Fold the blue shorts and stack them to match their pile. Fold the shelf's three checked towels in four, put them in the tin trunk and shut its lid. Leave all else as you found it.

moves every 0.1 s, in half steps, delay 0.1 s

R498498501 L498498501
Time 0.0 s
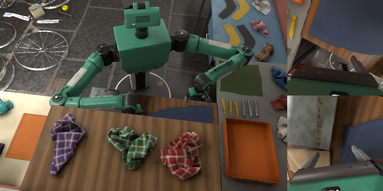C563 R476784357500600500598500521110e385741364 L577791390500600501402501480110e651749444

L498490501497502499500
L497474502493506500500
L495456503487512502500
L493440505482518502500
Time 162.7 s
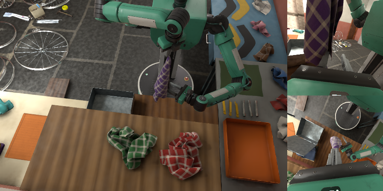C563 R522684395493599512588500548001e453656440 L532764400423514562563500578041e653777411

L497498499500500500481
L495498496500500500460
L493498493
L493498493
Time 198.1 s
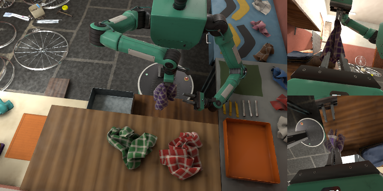C563 R527737388500600500485500401003e443680427 L554772386406470515515500599032e665800448

hold
hold
hold
hold
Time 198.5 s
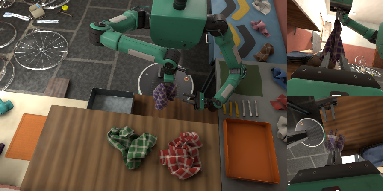C563 R527737388500600500485500401003e443680427 L554772386406470515515500599032e665800448

hold
hold
hold
hold
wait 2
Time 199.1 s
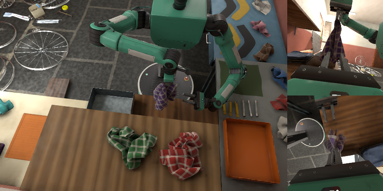C563 R527737388500600500485500401003e443680427 L554772386406470515515500599032e665800448

Le518478483
Le535458469
Le538450464
L499498503e532452466
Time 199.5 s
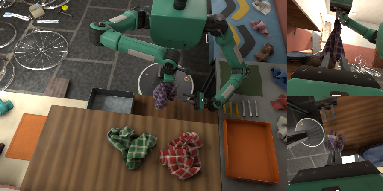C563 R527737388500600500485500401003e443680427 L554772386406470515516500599032e669796445

Le527452469
hold
L498498501e505488489
hold
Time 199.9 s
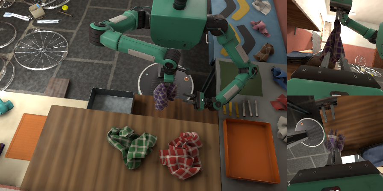C563 R527737388500600500485500401003e443680427 L554772386406470515515500599032e675787440

hold
hold
hold
L495498503498500494500
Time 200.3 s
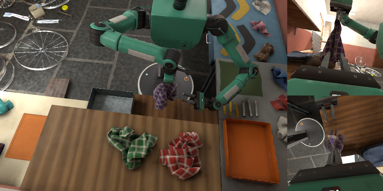C563 R527737388500600500485500401003e443680427 L554772386406470515515500599032e675786440

L492500503498500487500e504490492
L488500503495500479500e505486489
L485500506496500473500e506480484
L485500506497500471500e508474480
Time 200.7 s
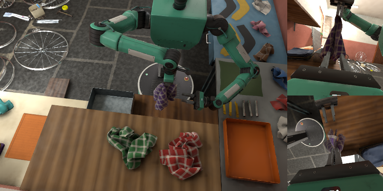C563 R527737388500600500485500401003e443680427 L552773386403481515516500599032e676784438

L485500506496500469500e506472477
L485500506494500470500e506470474
L483502504496500473500e506466469
L475502505496500481500
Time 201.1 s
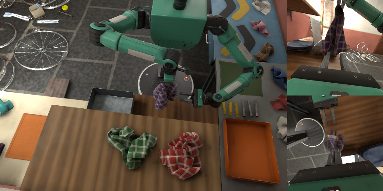C563 R527737388500600500485500401003e443680427 L549773387401503515515500599032e678778434

L462500509498500489500
L458502509499500496500
L461504510
L468502507
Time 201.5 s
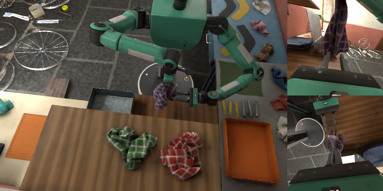C563 R527737388500600500485500401003e443680427 L542774388402510515515500599032e676775428

L477500506
L488498503
hold
hold
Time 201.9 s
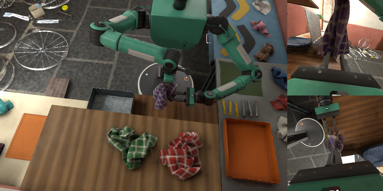C563 R527737388500600500485500401003e443680427 L538774389402510515515500599032e672777426

hold
L499498503499500498484
hold
L499498503500500500500
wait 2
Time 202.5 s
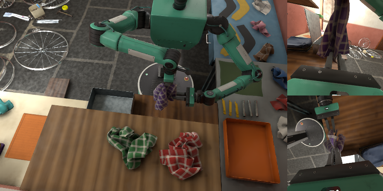C563 R527737388500600500485500401003e443680427 L538774389402511515515500599016e673776426

L498498501500500500492
L498500501500500500492
L499498503500500500495
L499498503
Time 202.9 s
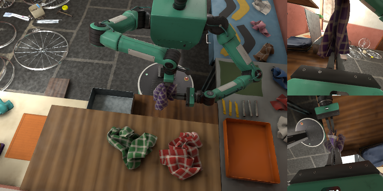C563 R527737388500600500485500401003e443680427 L538774389402511515515500599007e672776426

hold
hold
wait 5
R497494502499500498500 L504486502498500494500
R493490505499500496500 L510470500497500485500
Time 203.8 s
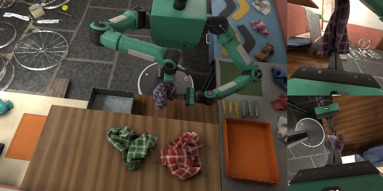C563 R527737388501600500485500401003e443680427 L538774389402511515515500599002e673776426

R489486505499500491500 L517454500495500475500e524418464
R485484506498500489500 L522442500496500469500e523400460
R485482506498500489500 L524436500496500466500
R485482506499500491500 L526436499495500465500
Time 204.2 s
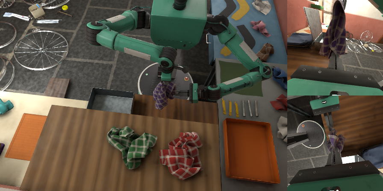C563 R525734388507600499485500401003e438681429 L542764388406530514515500599002e677761420

R486484505499500491500 L526436499494500466500
R486484505498500489500 L524436500495500467500
R485484506498500487500 L516434502496500466500
R482484505497502485500 L505432504496502466500
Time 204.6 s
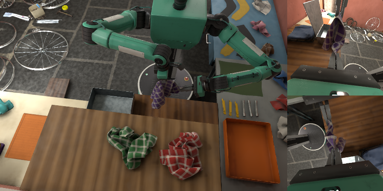C563 R522731389514599498485500401003e433682432 L548751387416553512515500599002e679743414

R479486505497502485500 L501432504495502467500e465424459
R481486504499500484500 L502430506495500467500
R482484505499500484500 L502430506496500466500
R483484507497500485508 L502430506495500465500
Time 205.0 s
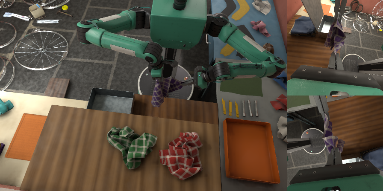C563 R518728389525597496485500401003e425686436 L549736387432572510515500599002e673727406

R483484504497500485500 L500430507494500466500
R483484504498500482528 L498428508495500467500
R486484505496500481500 L496426508496500466500e438416477
R485486506498500479509 L490424507495500467500e433412483
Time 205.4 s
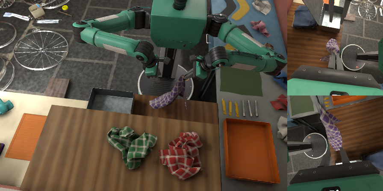C563 R515725390537593494484500401039e418690441 L549721388452588507515500599002e661711400

R468494510498500475500 L484424508495500472500e431418487
R449506513495500472500 L478426510498500475500e428426491
R437510514495500467500 L473426511498500475500
R435514515495500467500 L473428511496500476500
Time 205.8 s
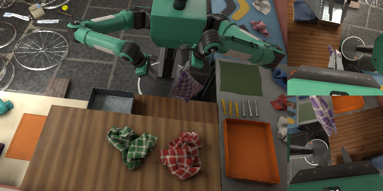C563 R507725392554584491484500401041e408698450 L546705389472596505515500599002e647692397

R440516514495498467500 L476434511495502479500e432430510
R449520513495498467500 L482440510496502481500e445418526
R459532511495500467500 L486452507496500483500e456424532
R469544511496500469500e471550561 L490464507497498488500e467438530
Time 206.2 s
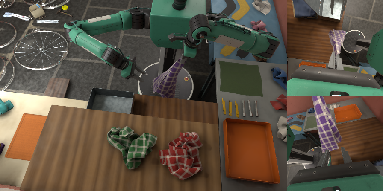C563 R494729394573567488485499401041e396712466 L540692391488599502516500599002e633676400

R474552508497500468500 L493474505498500489500e471448529
R476552507496500466500 L494474502499500488500e471450529
R474552508495500467500 L492474503498500489500e466458525
R475552510495500467500 L492476506498500489500e470468520
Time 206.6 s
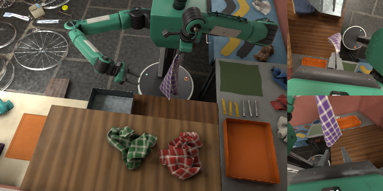C563 R488740396587547487485500401041e391723479 L538686391497600501515500599002e627664407

R485556510495500467500 L497486507e481484511
R495558506495500467500
R499556506496500469500
R499548506496500473500
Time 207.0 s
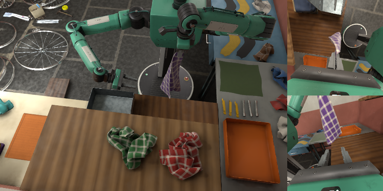C563 R485752398596524485485500401041e389732487 L537683392500600500515500599002e623659410

R499536506496500481500
R501524504497500488500
R502512503498500494500
hold
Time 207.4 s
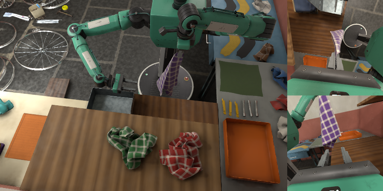C563 R484760398598510485484500401041e390738489 L537683392500600500515500599002e623659410

hold
hold
hold
R504496502 L503498501
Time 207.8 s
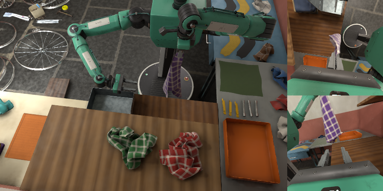C563 R484760398598510485484500401041e390738489 L537683392500600500515500599002e623659410

R507496503 L506498501
hold
hold
hold
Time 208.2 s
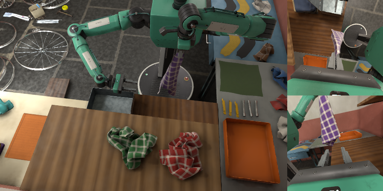C563 R485760398598510484484500401041e390738488 L537683392500600500515500599002e623659410

hold
hold
hold
hold
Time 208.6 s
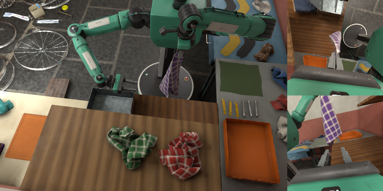C563 R485760398598510485484500401041e390738488 L537683392500600500515500599002e623659410

hold
hold
hold
hold
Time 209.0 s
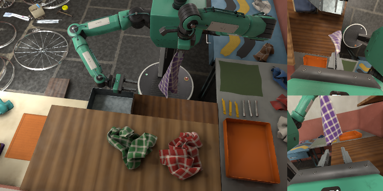C563 R485760398598510485484500401041e390738488 L537683392500600500515500599002e623659410

hold
hold
hold
hold
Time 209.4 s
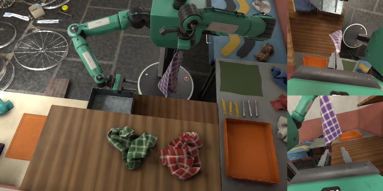C563 R485760398598510485484500401041e390738488 L537683392500600500515500599002e623659410

hold
hold
hold
hold
